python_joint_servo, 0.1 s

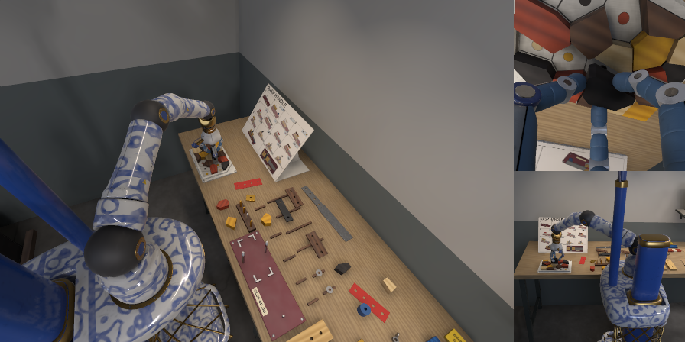R joints -65 65 -20 62 22 51 -39, 423 513 64, 7 8 -99, 12 99 9, 31, tips 0 -23 146, 21 12 146, -20 11 146. Torso joints 589. Base. Camera 222 -316 842, 32 60 -74, 90 -43 4
arm.servo_j([-1.137, 1.127, -0.353, 1.083, 0.393, 0.888, -0.686])
arm.gripper.move(0.031)
arm.move_thumb(0.000, -0.023, 0.146)
arm.move_index(0.021, 0.012, 0.146)
arm.move_middle(-0.020, 0.011, 0.146)
torso.move(0.589)
base.move(0.000, 0.000, 0.000)

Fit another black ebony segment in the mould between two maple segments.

arm.servo_j([-1.133, 1.146, -0.348, 1.075, 0.393, 0.877, -0.687])
arm.gripper.move(0.016)
arm.move_thumb(0.000, -0.021, 0.146)
arm.move_index(0.011, 0.009, 0.142)
arm.move_middle(-0.012, 0.010, 0.143)
